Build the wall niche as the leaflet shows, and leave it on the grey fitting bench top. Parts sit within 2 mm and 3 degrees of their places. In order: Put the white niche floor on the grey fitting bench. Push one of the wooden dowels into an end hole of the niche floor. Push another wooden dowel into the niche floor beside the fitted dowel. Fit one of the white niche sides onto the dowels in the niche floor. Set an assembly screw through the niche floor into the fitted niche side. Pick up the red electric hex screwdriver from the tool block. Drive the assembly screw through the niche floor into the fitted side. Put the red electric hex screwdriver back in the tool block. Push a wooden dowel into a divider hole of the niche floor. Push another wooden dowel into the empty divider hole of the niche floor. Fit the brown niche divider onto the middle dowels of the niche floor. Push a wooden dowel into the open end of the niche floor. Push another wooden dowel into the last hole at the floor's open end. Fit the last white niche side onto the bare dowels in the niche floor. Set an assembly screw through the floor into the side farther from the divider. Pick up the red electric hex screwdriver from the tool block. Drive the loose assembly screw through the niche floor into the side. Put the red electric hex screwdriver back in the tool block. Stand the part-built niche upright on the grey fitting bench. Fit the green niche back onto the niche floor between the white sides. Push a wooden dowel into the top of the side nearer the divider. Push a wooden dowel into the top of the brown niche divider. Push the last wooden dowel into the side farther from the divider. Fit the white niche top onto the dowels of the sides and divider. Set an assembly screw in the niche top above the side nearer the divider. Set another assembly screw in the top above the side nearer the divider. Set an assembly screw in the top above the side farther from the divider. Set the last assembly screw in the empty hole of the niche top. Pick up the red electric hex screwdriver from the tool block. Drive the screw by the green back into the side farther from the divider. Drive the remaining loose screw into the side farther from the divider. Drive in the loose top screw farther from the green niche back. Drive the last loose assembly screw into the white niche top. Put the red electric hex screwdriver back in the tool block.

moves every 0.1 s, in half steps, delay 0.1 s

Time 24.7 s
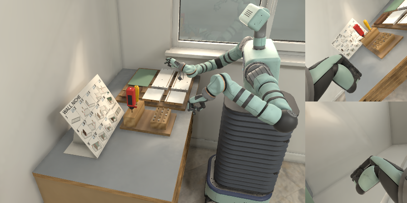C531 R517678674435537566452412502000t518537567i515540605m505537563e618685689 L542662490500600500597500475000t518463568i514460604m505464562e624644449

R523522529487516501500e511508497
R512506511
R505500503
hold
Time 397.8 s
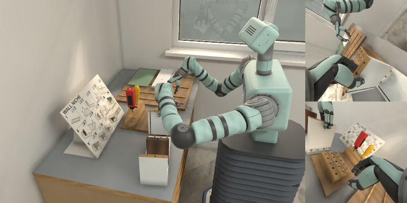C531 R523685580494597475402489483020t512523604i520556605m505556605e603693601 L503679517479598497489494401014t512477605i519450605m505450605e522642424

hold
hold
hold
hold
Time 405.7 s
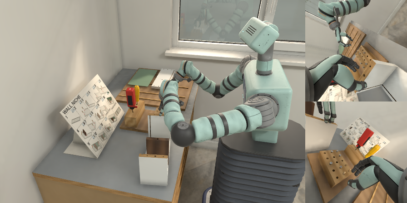C531 R516690572496599486401494485020t512523604i520556605m505556605e598693597 L504677517466594495491492401039t513486605i520435605m505434606e522639424

R459530444520508495500 L522516495506502533500
R469522459515506498500 L521518497504502532500
R480514474509502498500 L521518497504502532500
R491506487 L523518498505502535500
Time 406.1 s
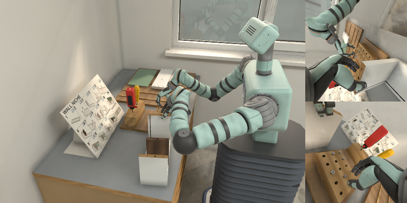C531 R508696562500600499401499490020t512523604i520556605m505556605e589693588 L508682516444583499491493401039t513487605i520434605m505434606e524645421

L521518497505502535500
L521518497506502533500
L521518497506502533500
L519518497505500535500
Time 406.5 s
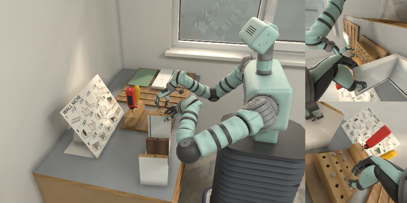C531 R507697561500600500401500490020t512523604i520556605m505556605e588693587 L511686516425566504491495401039t512487605i520434605m505434606e527656420

L519518497505500535500
L519518497503502534500
L519520497503502534500
L519520499506502533500
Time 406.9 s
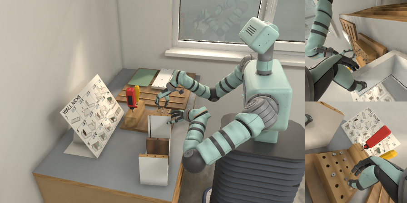C531 R507697561500600500401500490020t512523604i520556605m505556605e588693587 L515690515410544506491496400039t512487605i520434605m505434606e533667419

L517518498506502533500
L518518496505502535500
L518518496505502535500e521526497
L517518498505502535500e516522500
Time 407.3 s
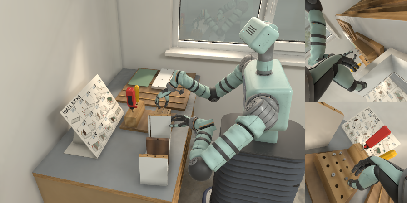C531 R507697561500600500401500490020t512523604i520556605m505556605e588693587 L518694515402520509490498400039t512487605i520434605m505434606e539676418

L517520498505502535500e518522503
L515516498504502530500e515520504
L515514498504502526500e512516503
L511510499503500519500e507512504
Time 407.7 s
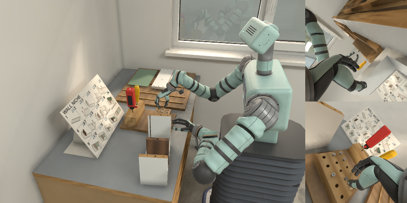C531 R507697561500600500401500490020t512523604i520556605m505556605e588693587 L522698515401496511489500401039t512487605i520434605m505434606e543681418

R502496499 L507504498503500513500
L504500499
hold
hold
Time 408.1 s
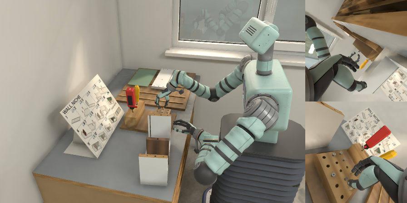C531 R507697561500600500401500490020t512523604i520556605m505556605e587693587 L523699514401488511489500401039t512487605i520434605m505434606e544683418

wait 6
R502508501 L482496504
R502518501 L463494509
R500522500502502501500 L454492511
R500522500 L452490508
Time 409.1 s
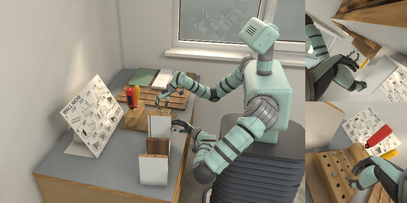C531 R507699561500600500401500490020t512523604i520556605m505556605e589694587 L518698515401488511489500401039t512487605i520434605m505434606e543682419

R502520501500500500500 L460492504
R504514499 L470494503e484482506
R502506499 L485496500
R502506501
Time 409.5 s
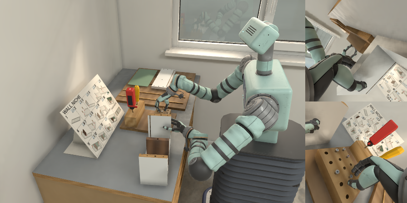C531 R507704561499600500400499490019t512523604i520556605m505555605e591695587 L509697517401488511489500401039t512487605i520434605m505434606e539678420

L500498500
hold
Rm500502501
hold
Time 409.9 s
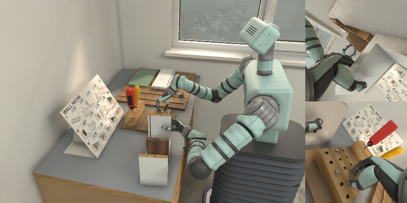C531 R507704561499600500400499490019t512523604i520556605m505554605e591695587 L509697517401488511489500401039t512487605i520434605m505434606e539677420

hold
Rm500503501 L501498502
hold
hold
L500498500
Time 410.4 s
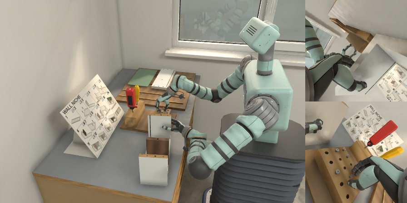C531 R507704561499600500400499490019t512523604i520556605m505555605e591695587 L509697517401488511489500401039t512487605i520434605m505434606e539678420

Rm500502501
Lt500497500i500502500m500503500
Rm500502502 Lt500494500i500505500m500506500
Lt500494500
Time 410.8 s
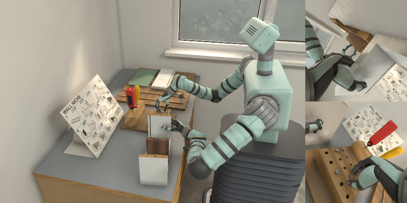C531 R507704561499600500400499490020t512523604i520556605m505556605e591695587 L509697517401488511489500401039t513486605i520435605m505435606e539678420

Lt500495500i500505500m500506500
Lt500495500i500505500m500506500
Lt500495500i500505500m500506500
Lt500499500i500505500m500506500
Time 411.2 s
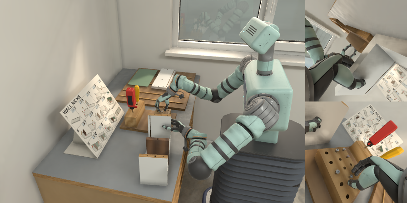C531 R507704561499600500400499490020t512523604i520556605m505556606e591695587 L509697517401488511489500401025t513480605i520441605m505442606e539678420

Rm501501500 Li500505500m500506500
Li500505500m500506500
Li500505500m500506500
Li500505500m500506500
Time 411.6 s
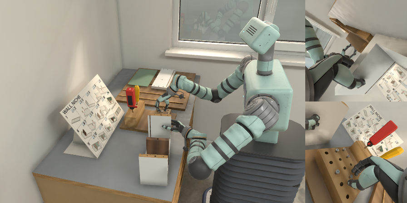C531 R507704561499600500400499490020t512523604i520556605m506556605e591695587 L509697517401488511489500401018t513479605i520447605m505450606e539678420

Li500505500m500501499
Rm499501500 Li500505500
Li500504500
Lt501482495i499507497m499510496
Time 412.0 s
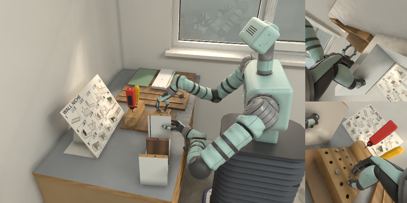C531 R507704561499600500400499490020t512523604i520556605m506556605e591695587 L509697517401488511489500401016t513480605i520452606m506451606e539678420

Rm500501501 Lt504466486i497515492m498518491
Lt506455474i495522487m498523486
Li495521488
hold
Rm500501501 Lt506457475
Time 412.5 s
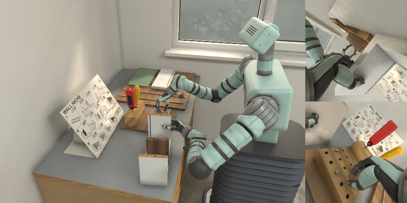C531 R507704561499600500400499490020t512523604i520556605m505556605e591695587 L509697517401488511489500401011t513477604i520453605m506453605e539677420

hold
Rt500502500i500498500m500499501
Rt500505500i500495500m500496500
Rm500496500
Rt500505500i500495500m500496500
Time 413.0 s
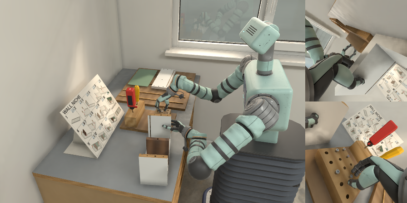C531 R507704561499600500400499490016t512525604i520554605m505553605e591695587 L509697517401488511489500401011t512477604i520453605m505453605e539677420

Rt500504500i500495500m500496501
Rt500504500
Rt500501500i500499500m500499500
Rt501505498i499497499m500499499
